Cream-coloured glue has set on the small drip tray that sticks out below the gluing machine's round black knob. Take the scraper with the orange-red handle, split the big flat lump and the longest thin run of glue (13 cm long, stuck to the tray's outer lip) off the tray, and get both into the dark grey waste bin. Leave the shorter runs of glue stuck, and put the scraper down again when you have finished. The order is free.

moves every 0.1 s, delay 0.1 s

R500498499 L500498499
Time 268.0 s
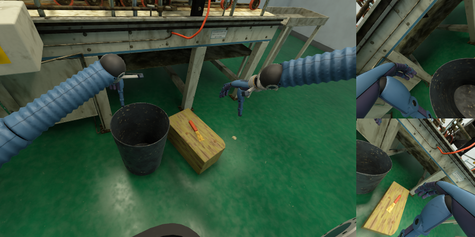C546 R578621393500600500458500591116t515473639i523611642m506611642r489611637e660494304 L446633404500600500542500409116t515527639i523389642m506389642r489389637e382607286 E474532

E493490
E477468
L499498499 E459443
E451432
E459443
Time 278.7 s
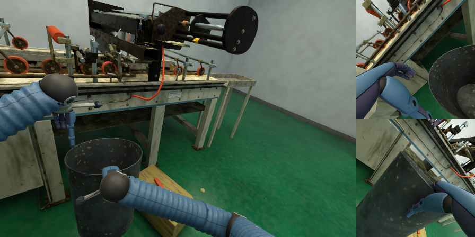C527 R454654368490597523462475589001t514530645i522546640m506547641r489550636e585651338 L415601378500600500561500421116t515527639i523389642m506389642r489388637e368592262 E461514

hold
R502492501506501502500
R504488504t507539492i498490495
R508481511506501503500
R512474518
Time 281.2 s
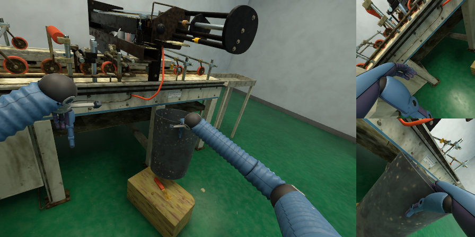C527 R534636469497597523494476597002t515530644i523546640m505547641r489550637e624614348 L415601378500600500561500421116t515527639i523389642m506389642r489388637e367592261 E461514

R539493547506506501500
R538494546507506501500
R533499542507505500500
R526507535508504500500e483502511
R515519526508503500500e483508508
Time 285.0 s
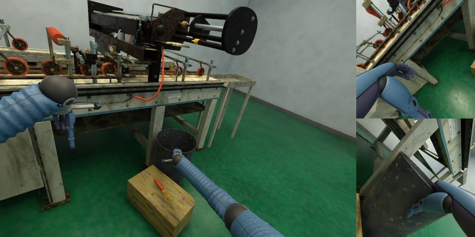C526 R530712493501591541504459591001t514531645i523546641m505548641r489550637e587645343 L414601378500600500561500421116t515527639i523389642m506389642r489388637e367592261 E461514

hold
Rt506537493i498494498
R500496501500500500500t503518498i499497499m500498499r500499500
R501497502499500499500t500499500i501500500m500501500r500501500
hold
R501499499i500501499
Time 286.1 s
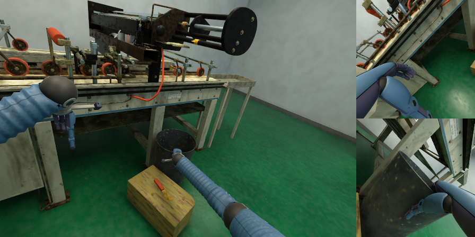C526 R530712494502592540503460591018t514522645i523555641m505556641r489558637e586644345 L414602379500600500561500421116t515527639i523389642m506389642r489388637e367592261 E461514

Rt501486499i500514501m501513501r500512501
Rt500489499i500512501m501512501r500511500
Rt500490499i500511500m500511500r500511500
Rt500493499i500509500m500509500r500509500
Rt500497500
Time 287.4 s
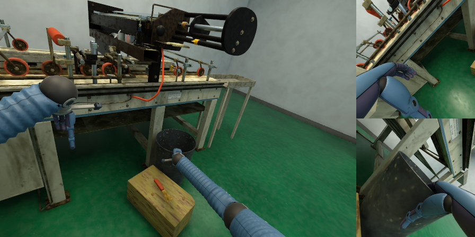C526 R530711494502592540503460592059t515504643i523578642m506578642r489579637e586644344 L414602379500600500561500421116t515527639i523389642m506389642r489388637e367592261 E461514

R500483499
R500476499499500500500
R500467498498500500500
R501460498497500500500
R500456496496501500500e512484509
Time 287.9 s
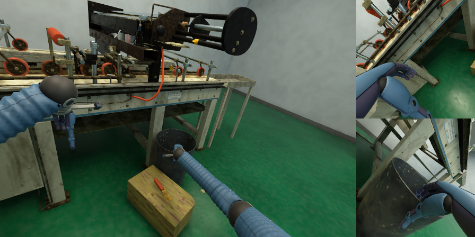C526 R530698493502593538503462593059t515504643i523578642m506578642r489579637e592641346 L414601379500600500561500421116t515527639i523389642m506389642r489388637e367592261 E461514

R498454495495502501500
R494460491494504501500
R491469488494507501500
R487481483494511501500
R484490480493514502500
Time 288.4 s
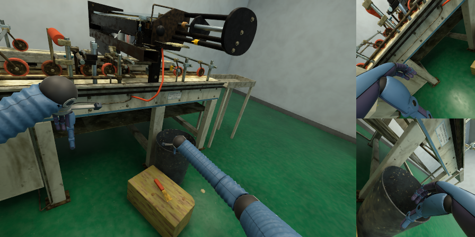C526 R526681486503596527517473595059t515504643i523578642m506578642r489579637e594636349 L414602379500600500561500421116t515527639i523389642m506389642r489388637e367592261 E461514

R482496478493516502500
R481498477494517502500e472509502
R480500476494518501500e470509502
R480501476494518501500e468509501
R482506478494517502500
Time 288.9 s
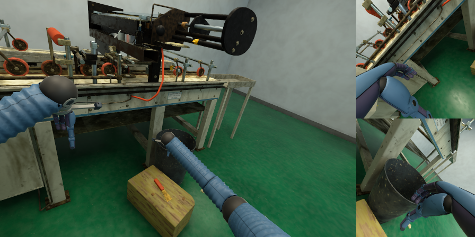C526 R517682475506599515544484588059t515504643i523578642m506578642r489579637e582641348 L415601379500600500561500421116t515527639i523389642m506389642r489388637e367592261 E461514

R484512481495515502500
R487522484496513501500
R490530488496511501500
R493536491497510501500
R494540492498509502500
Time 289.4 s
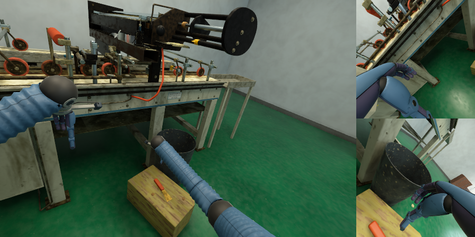C526 R510698467504600506566493575059t515504643i523578642m506578642r489579637e569647346 L415601379500600500561500421116t515527639i523389642m506389642r489388637e367592261 E461514

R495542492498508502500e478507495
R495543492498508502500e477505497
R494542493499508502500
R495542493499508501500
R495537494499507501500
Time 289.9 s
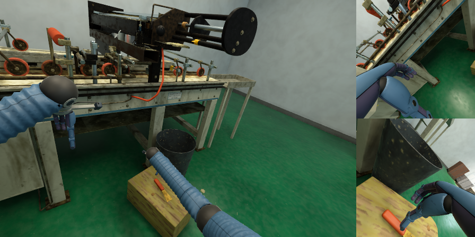C526 R508723463502600502576498565059t515504643i523578642m506578642r489579637e558651343 L415601379500600500561500421116t515527639i523389642m506389642r489388637e367592261 E461514

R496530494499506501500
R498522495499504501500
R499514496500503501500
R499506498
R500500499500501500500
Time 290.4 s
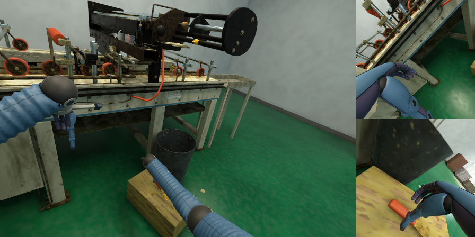C526 R506732461500600500580500560059t515504643i523578642m506578642r489579637e551651342 L415601379500600500561500421116t515527639i523389642m506389642r489388637e367592261 E461514

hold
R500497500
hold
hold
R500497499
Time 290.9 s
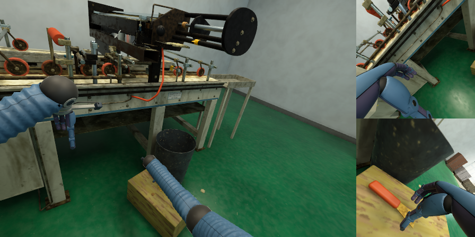C526 R506732461500600500580500560059t515504643i523578642m506578642r489579637e550651342 L415601379500600500561500421116t515527639i523389642m506389642r489388637e367592261 E461514

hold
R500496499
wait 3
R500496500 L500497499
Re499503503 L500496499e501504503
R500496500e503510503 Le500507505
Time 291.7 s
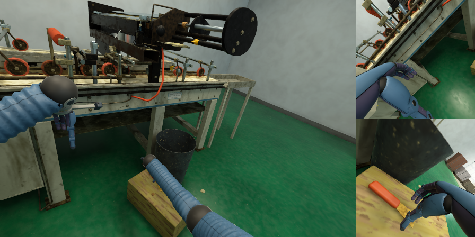C527 R507730461500600500580500560059t515504643i523578642m506578642r489579637e551650342 L415600378500600500561500421116t515527639i523389642m506389642r489388637e368591262 E461514

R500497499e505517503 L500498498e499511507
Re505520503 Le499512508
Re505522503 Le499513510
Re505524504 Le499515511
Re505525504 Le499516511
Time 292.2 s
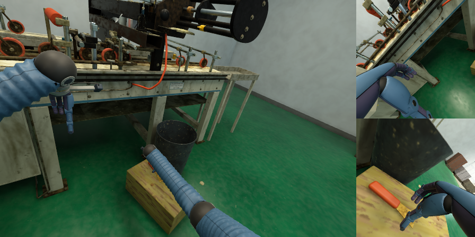C529 R512719456500600500581500559059t515504643i523578642m506578642r489579637e561650338 L420588374500600500560500420116t515527639i523389642m506389642r489388637e370586262 E461514

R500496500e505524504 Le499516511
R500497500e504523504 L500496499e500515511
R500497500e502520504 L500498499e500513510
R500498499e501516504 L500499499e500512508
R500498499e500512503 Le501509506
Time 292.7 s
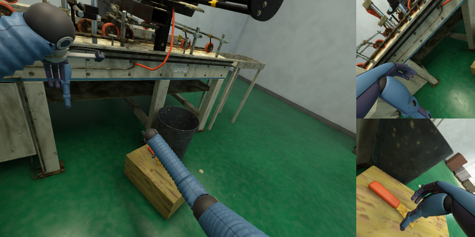C532 R519704450500600500582500558059t515504643i523578642m506578642r489579637e570648333 L426574370500600500559500419116t515527639i523389642m506389642r489388637e374578263 E461514

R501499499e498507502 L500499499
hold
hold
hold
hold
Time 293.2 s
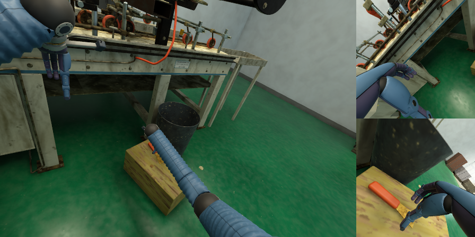C532 R521702449500600500582500557059t515504643i523578642m506578642r489579637e572648332 L427572369500600500559500419116t515527639i523389642m506389642r489388637e374577264 E461514

hold
R498498502
R496498506
R493498512500499500500
R490498518
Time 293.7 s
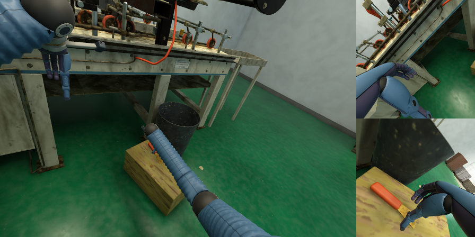C532 R519703452500600500582500558059t515504643i523578642m506578642r489579637e569646334 L427572369500600500559500419116t515527639i523389642m506389642r489388637e374577263 E461514

R488498523
R486498526
R486498524 L500498498
R489498520
R493498514501499500500
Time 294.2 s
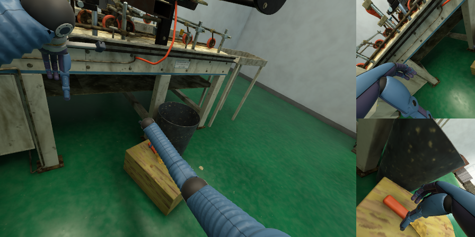C532 R512703465500600499581500558059t515504643i523578642m506578642r489579637e554637343 L427572369500600500559500419116t515527639i523389642m506389642r489388637e374577263 E461514

R495497509
R498497504
L500498499
hold
R500497499
R500498499t500502500i500498500m500498500r500498500
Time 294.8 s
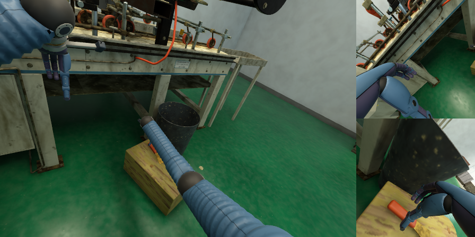C532 R511703467500600500581500559058t515504643i523578642m506578642r489579637e552635344 L427572369500600500559500419116t515527639i523389642m506389642r489388637e374577263 E461514

R500501499t500505501i500495500m500495500r500495500
R500504500t500505501i500495500m500495500
R500509500t500505500i500495500m500495500r500495500
R501513500t500504500i500495500m500495500r500495500
R500516499t500504500i500495500m500495500r500495500
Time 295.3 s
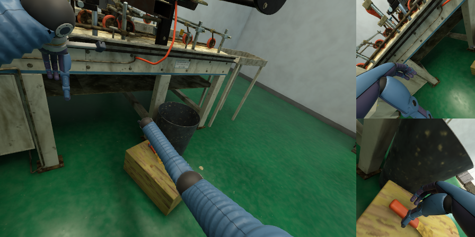C532 R511709468500600500581500559042t515512644i523569642m506570642r489571638e550634344 L427572369500600500559500419116t515527639i523389642m506389642r489388637e374577263 E461514

R500515499t500505500i500495500m500495500r500495500
R500511499t500505500i500495500m500495500r500495500
R500507499t500501500i500495500m500495500r500495500
Rt500498500i500495500m500495500r500495500
Rt500501500i500499500m500499500r500495500
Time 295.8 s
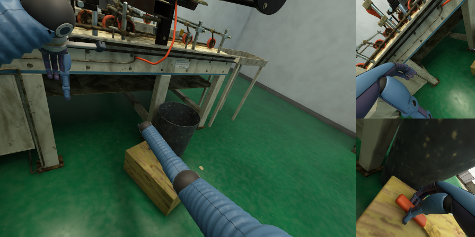C532 R511714468500600500581500559033t515515644i523563643m506563642r489563638e547634344 L427572369500600500559500419116t515527639i523389642m506389642r489388637e374577264 E461514

R501500499t501517501i499494498m500498499r500496500
Rt502532499i498487495m500494497r501496499
R501499498t503543496i498481492m500491495r501494498
R501498498i498480492m500490496
R501495499t502537496i497479491m499489495r500492497
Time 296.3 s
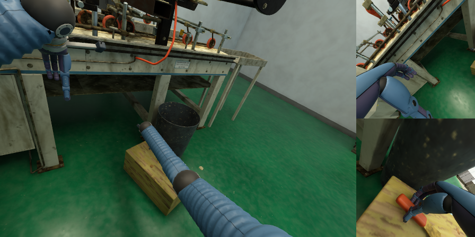C532 R511714468500600500581500559027t515522645i524564642m506564642r490563638e547634344 L427572369500600500559500419116t515527639i523389642m506389642r489388637e374577264 E461514

R501490499i497478491m499488495
R501480499t501535497i497477491r500491496
R500470499
R500461499e507495505
R500457499e508494506
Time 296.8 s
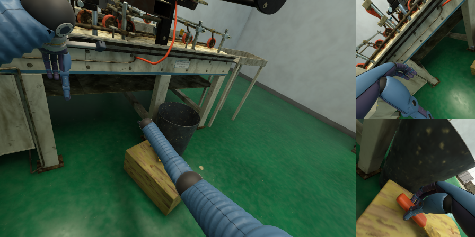C532 R511701468500600501581500559025t516524646i523565643m505564642r489562638e552635344 L427572369500600500559500419116t515527639i523389642m506389642r489388637e374577263 E461514

R501458500
R500464499
R500473499
R500482499
R500490499
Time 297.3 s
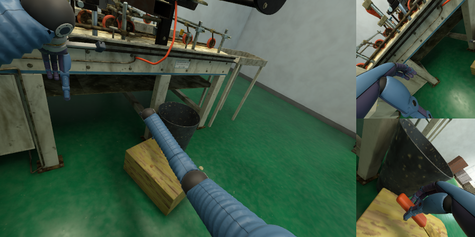C532 R511687468500600500581500559025t516524646i523565643m505564642r489562638e556633346 L427572369500600500559500419116t515527639i523389642m506389642r489388637e374577263 E461514

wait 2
Rt500533495
E500498
E500485
E500464
E500451
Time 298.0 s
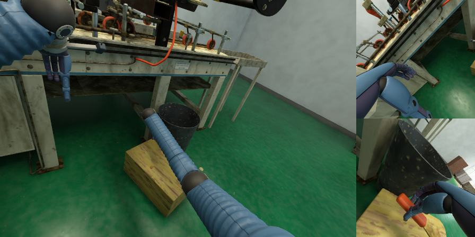C530 R511688467500600500581500559026t515523646i523565643m505564642r489563638e556634345 L427573369500600500559500419116t515527639i523389642m506389642r489388637e375578263 E461512

E500457
hold
hold
Rt499534496
hold
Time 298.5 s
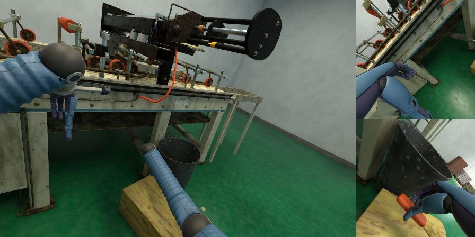C521 R512692466500600500581500559026t515524646i523565643m505564642r489563638e557638345 L428577368500600500559500419116t515527639i523389642m506389642r489388637e376582262 E461502

hold
hold
hold
R500493498500499500500
R500487496501498500500
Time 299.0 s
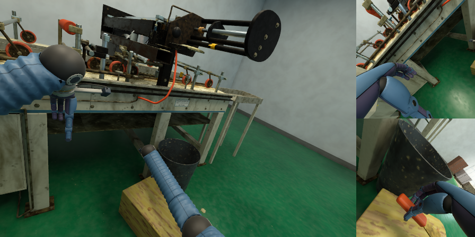C521 R512691466500600500580500559026t514524646i523565643m505564643r489563638e557638344 L428577368500600500559500419116t515527639i523389642m506389642r489388637e376582262 E461502

R500478493502496500500
R500469490503493501500
R500459487504491501500e525506495
R501451484505490501500e529504496
R500444481506488502500e530502496
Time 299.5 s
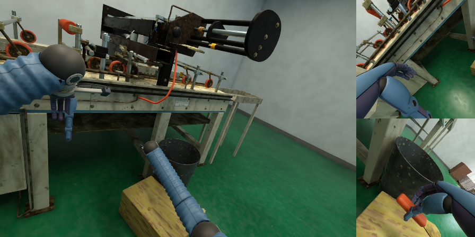C521 R512671460498600508570496571026t514524646i523565643m505564643r489563638e570641342 L428577368500600500559500419116t515527639i523389642m506389642r489388637e376582262 E461502

R500438480506487502500e530500497
R500435479506486502500e528497499
R500436479506486501500e526495500
R500436479506486501500e524492501
R500435479506486502500e523490503
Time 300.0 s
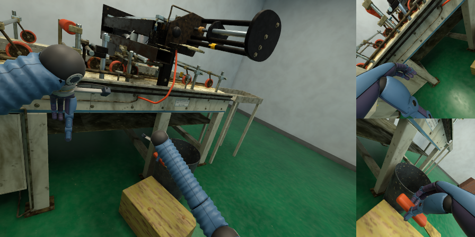C521 R512638450492598519550488585026t514524646i523565643m505564643r489563638e586639341 L428577368500600500559500419116t515527639i523389642m506389642r489388637e375582262 E461502

R500434479506485502500
R500435479506485502500
R500435481506486502500
R498435483506486502500e512482509
R496434487505485501500
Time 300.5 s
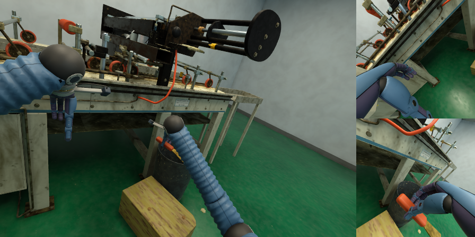C521 R511605440483595527527478594025t514524646i523565643m505564643r489563638e596632344 L428577368500600500559500419116t515527639i523389642m506389642r489388637e375582262 E461502

R494434491505485500500
R491435496504484500500
R489435500503484500500e490472521
R487434503503484499500e486468522
R486434505503484499500e481466522
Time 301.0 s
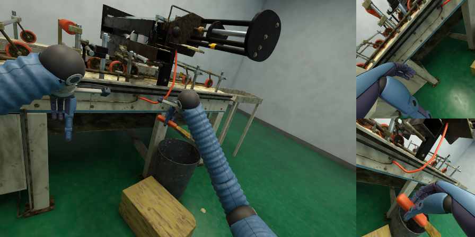C521 R506575440477593527501472596025t514524646i523565643m505564643r489563638e593617354 L428577368500600500559500419116t515527639i523389642m506389642r489388637e375582262 E461502

R484433506503484499500i498477491m500488495e478465522
R484435507503484499500e476464521
R484435507503484499500
R485434507503484498500
R485434506503484498500
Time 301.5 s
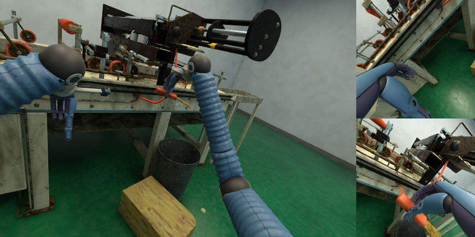C521 R497541444473593524472469591026t514524646i523565643m506564643r489563638e580595366 L428577368500600500559500419116t515527639i523389642m506389642r489388637e375582262 E461502

R484434506503485499500
R484435507503485499500
R484436507503485499500
R484439509503486499500t501533495
R483443511503488499500
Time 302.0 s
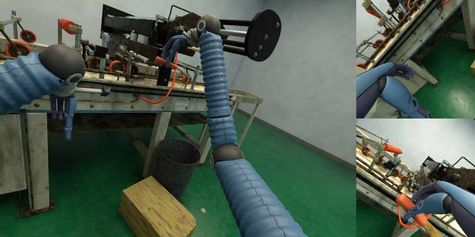C521 R487505449469593519445466576026t514523645i523565643m506564643r489563638e563567372 L428577368500600500559500419116t515527639i523389642m506389642r489388637e376582262 E461502

R482449514502491500500
R482453517502494500500
R482459519502497500500
R482463521501499500500t502534497m500489496
R482468521501500500500
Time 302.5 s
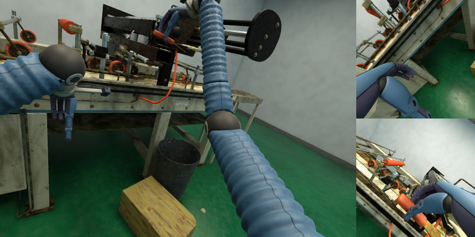C521 R479485458468593517438466571026t514523645i523565643m506564643r489563638e549539370 L428577368500600500559500419116t515527639i523389642m506389642r489388637e376582262 E461502

R484472520
R487478516
R490483513
R494488509
R496491504
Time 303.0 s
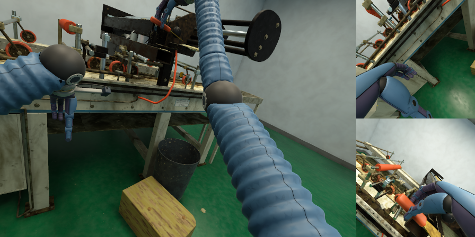C521 R472474467468593517438466570026t515524646i523565643m506564643r489563638e540519365 L428577368500600500559500419116t515527639i523389642m506389642r489388637e376582262 E461502

R498495501
hold
hold
hold
hold
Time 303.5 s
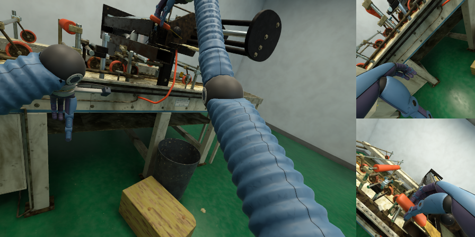C521 R472474468468593518438465571026t515524646i523565643m506564643r489563638e539518364 L428576368500600500559500419116t515527639i523389642m506389642r489388637e376582262 E461502

hold
hold
R500499497
hold
R500498498
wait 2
